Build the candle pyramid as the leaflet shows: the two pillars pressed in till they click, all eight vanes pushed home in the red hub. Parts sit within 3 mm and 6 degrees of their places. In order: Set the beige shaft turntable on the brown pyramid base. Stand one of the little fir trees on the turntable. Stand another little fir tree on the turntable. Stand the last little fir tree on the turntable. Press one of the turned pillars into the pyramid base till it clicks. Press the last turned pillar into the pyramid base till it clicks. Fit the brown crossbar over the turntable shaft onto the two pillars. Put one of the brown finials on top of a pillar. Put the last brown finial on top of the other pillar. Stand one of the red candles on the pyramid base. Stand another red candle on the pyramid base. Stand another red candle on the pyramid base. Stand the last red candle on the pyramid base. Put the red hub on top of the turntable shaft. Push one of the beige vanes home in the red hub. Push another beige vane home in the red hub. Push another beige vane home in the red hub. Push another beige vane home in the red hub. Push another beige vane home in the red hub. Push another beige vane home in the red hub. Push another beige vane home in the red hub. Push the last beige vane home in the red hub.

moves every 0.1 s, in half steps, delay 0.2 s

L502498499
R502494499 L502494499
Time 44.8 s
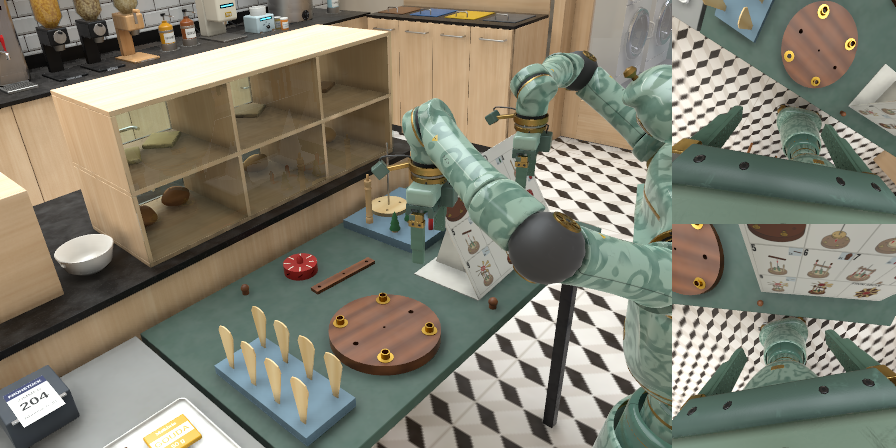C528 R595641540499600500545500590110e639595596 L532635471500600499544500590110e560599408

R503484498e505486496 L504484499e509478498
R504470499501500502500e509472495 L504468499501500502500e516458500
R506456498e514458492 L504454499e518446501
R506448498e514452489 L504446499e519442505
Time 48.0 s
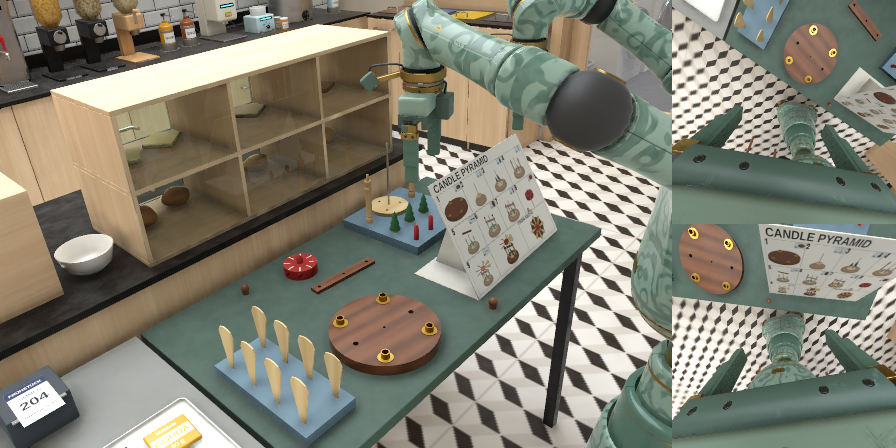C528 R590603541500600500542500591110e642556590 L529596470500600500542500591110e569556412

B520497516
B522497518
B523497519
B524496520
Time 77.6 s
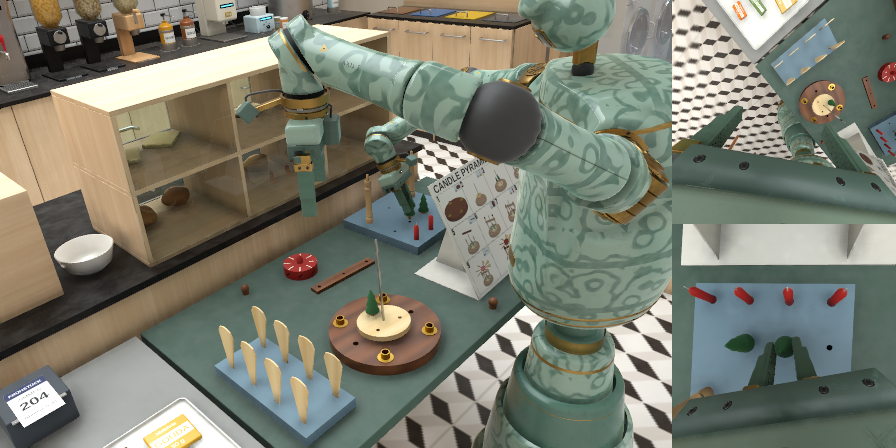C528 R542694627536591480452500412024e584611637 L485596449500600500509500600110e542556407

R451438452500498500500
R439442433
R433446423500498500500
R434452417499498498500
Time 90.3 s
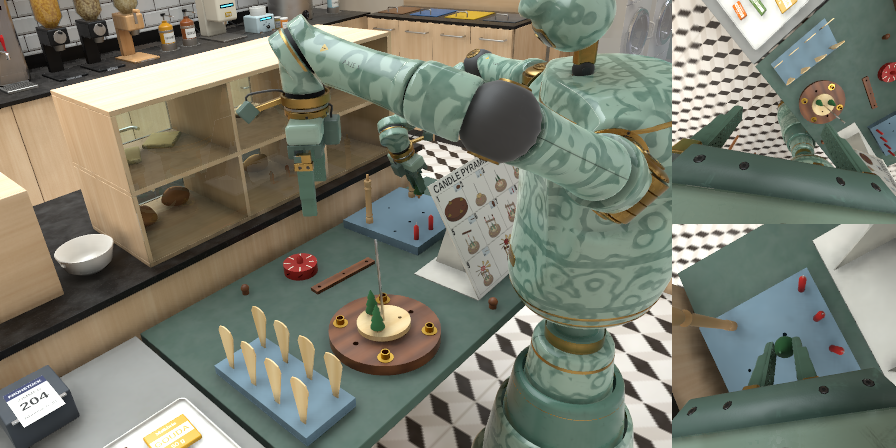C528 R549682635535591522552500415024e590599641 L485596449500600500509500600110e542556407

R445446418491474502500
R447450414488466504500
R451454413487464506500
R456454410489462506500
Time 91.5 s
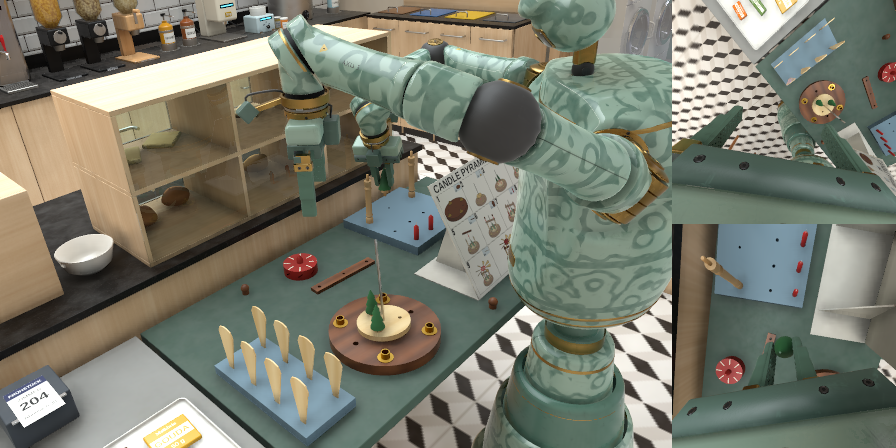C528 R520653580513597523594496467024e557587622 L485596449500600500509500600110e542556408

R496484393497460505500
R502488391497460505500
R506494393498460504500
R511500392499460506500
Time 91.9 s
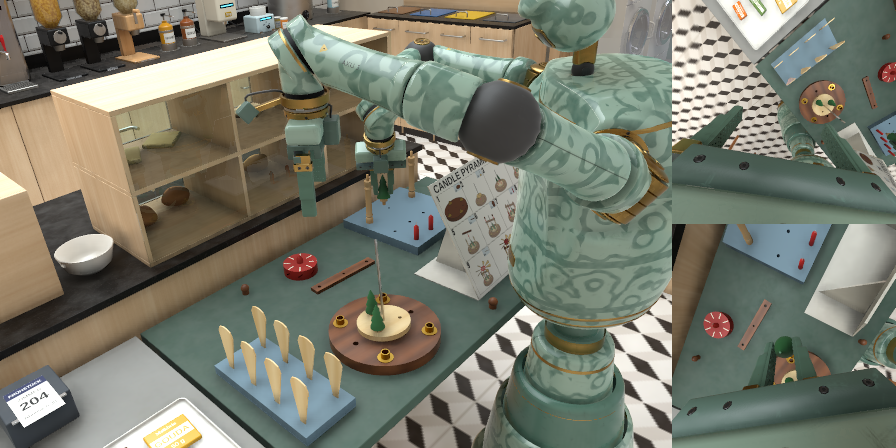C528 R518648558503597523600499495024e546584609 L485596449500600500509500600110e542556408

R515512393499460506500
R517522397501462507500
R518538404502462506500
R517552409504460505500
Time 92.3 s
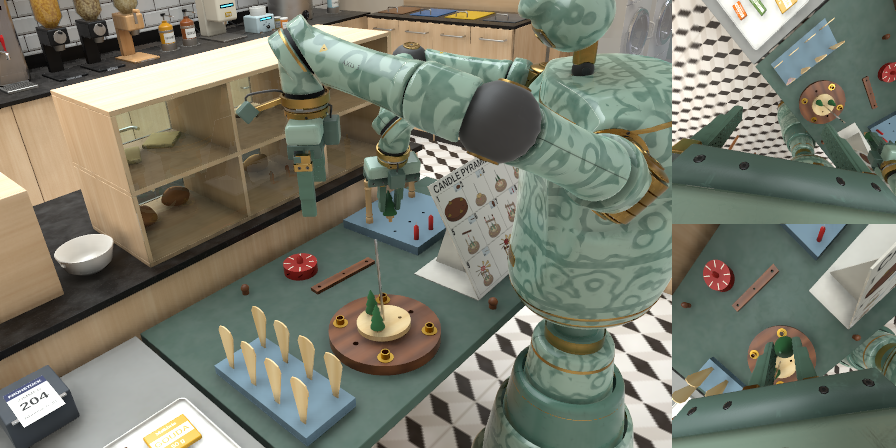C528 R520649533491597523596502527024e536583587 L485596449500600500509500600110e542556408

R514570422504460505500
R511582437505462506500
R503594456505460506500e493556444
R496600473505462506500e498560458
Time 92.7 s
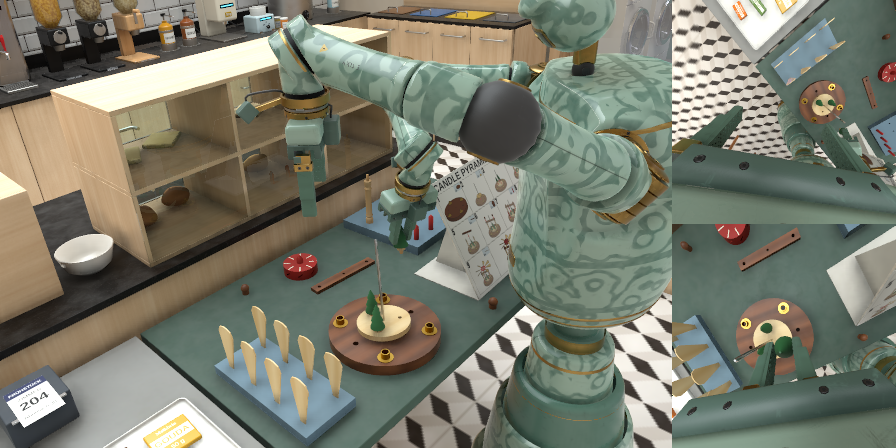C528 R523659516483596523587504550024e533587573 L485596449500600500509500600110e542556408

R490598488507464505500e500558472
R486590498508470507500
R487572506504480505500
R488552507502488503500
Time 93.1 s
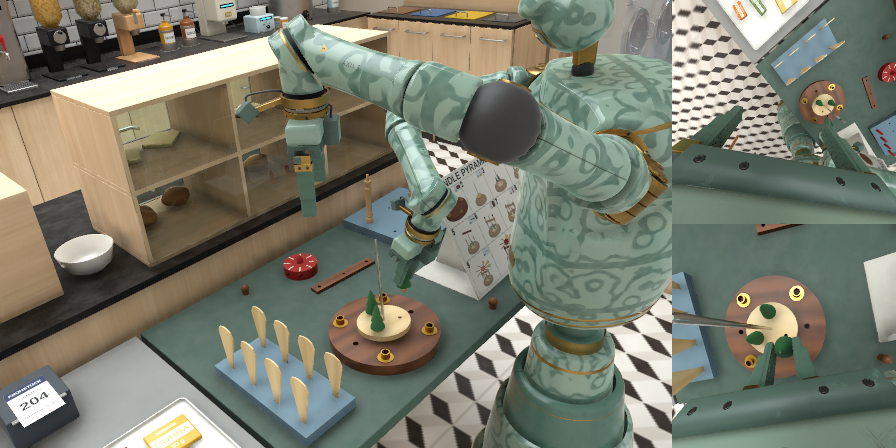C528 R522679509473594522570503572024e532599562 L485596449500600500509500600110e542556408

R492528506
R498510504
hold
R501500502
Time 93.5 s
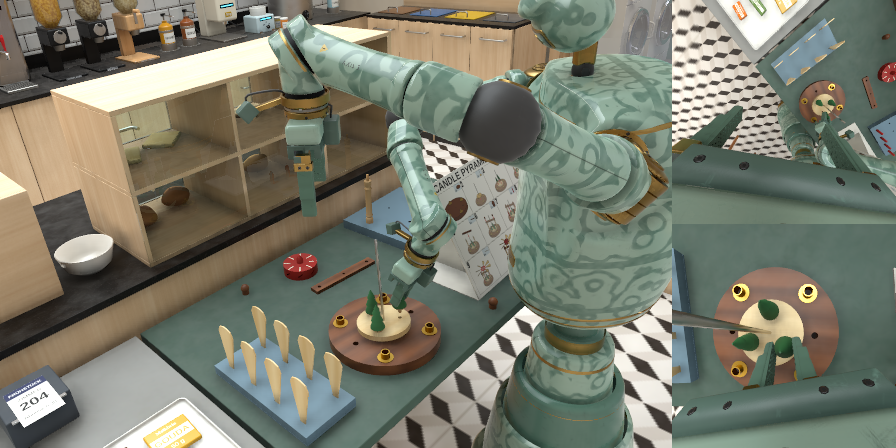C528 R520690510469593521562502579024e533605561 L485596449500600500509500600110e542556408

hold
R500506500499500498500
R498512501499500496500
R498514501
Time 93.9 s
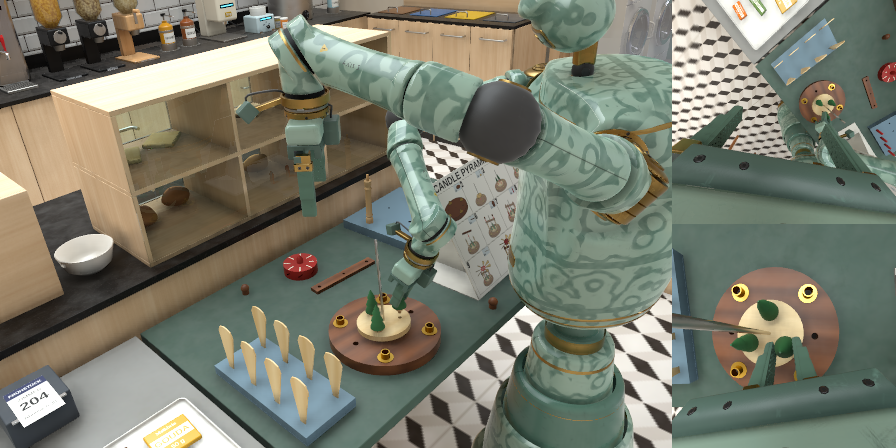C528 R520691510469593521562503579024e533605561 L485596449500600500509500600110e542556408

R500514500
R503518498
R503520498
R502514499
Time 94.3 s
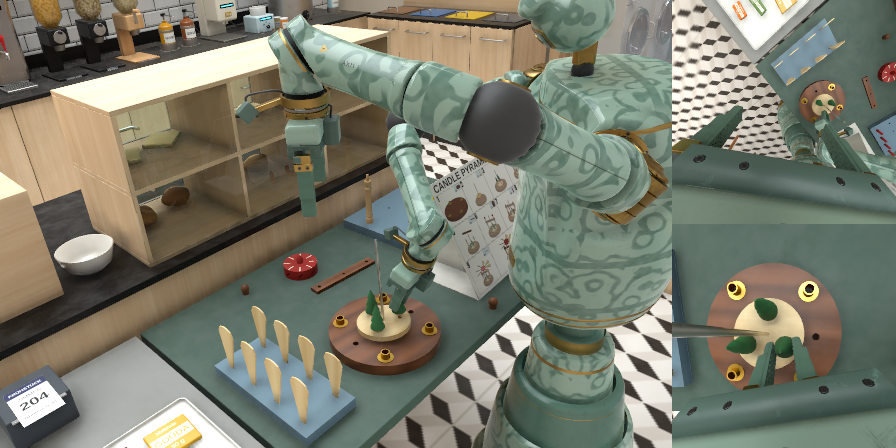C528 R520695510471593521562502579024e533608561 L485596449500600500509500600110e542556408

hold
hold
hold
R501498502500500500512
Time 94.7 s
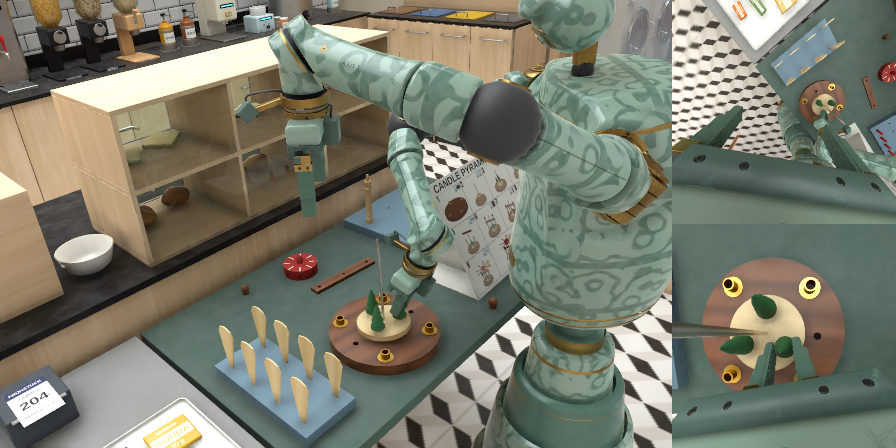C528 R520696510471593521562502579024e533609560 L485596449500600500509500600110e542556408

hold
hold
R500500500
hold
hold
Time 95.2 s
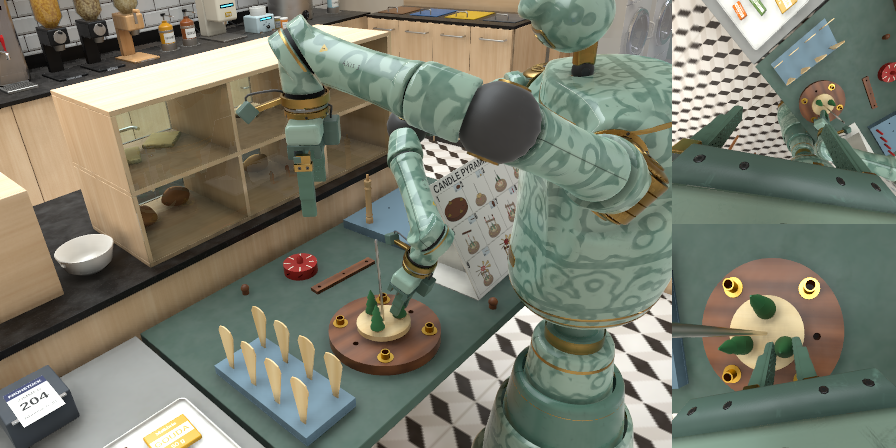C528 R520696510471593521562502579036e533609560 L485596449500600500509500600110e542556408

hold
hold
R502490499500500500510
R503478498
R505466496
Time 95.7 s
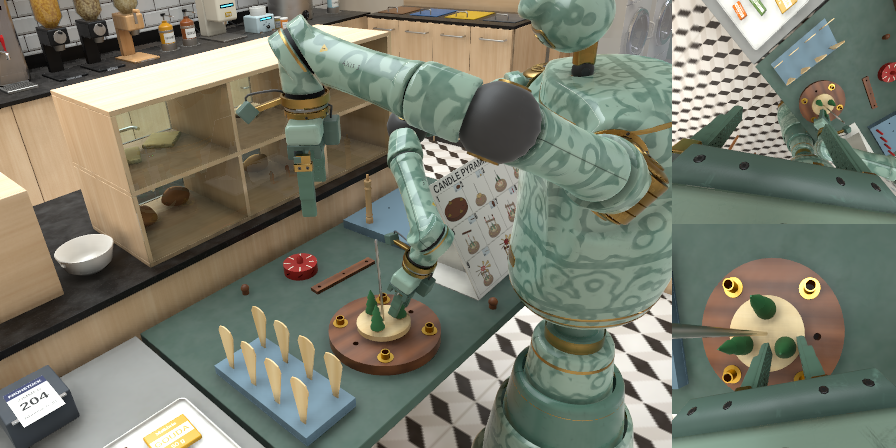C528 R520696510471593521562502579046e533609560 L485596449500600500509500600110e542556408

R506456498
R507448497
R507442499
R505438509e498460520
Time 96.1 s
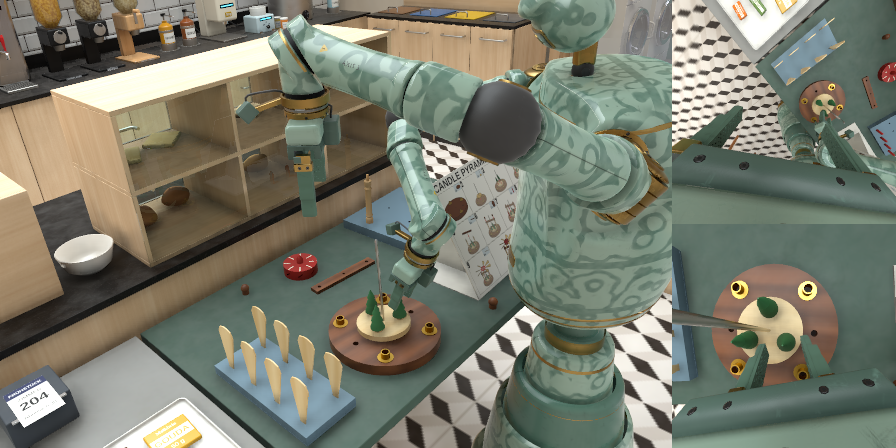C528 R521689510471593521562502579046e533605561 L485596449500600500509500600110e542556408

R504434525e499458537
R500436554
R495442581500504500500
R493454597496516498500
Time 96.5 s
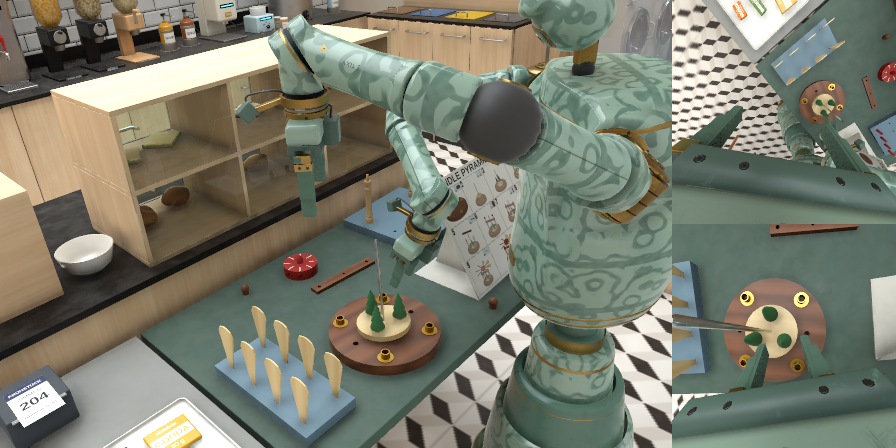C528 R522675513471593520562502579046e532596565 L485596449500600500509500600110e542556407

R492464602493530495500
R490472603493536495500
R490478603493538495500
R491480604493540498500
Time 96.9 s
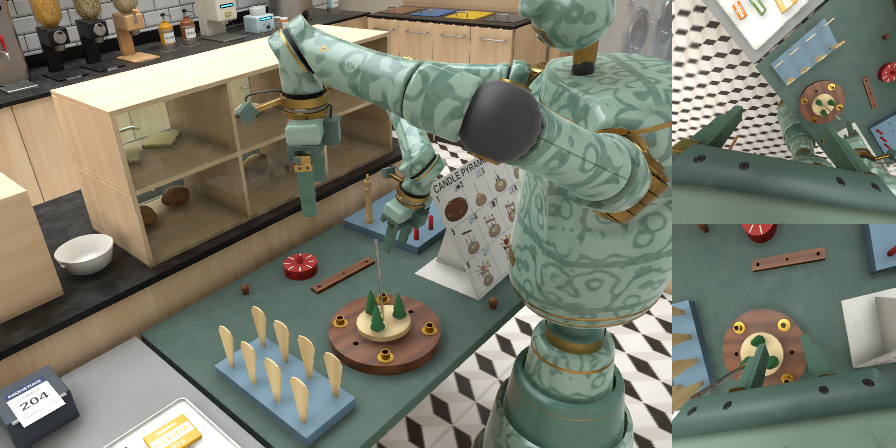C528 R520666535476595521574504567046e536587590 L485596449500600500509500600110e542556407

R491482604495540497500
R491484604495540497500
R490486603496538495500
R490488603498538497500
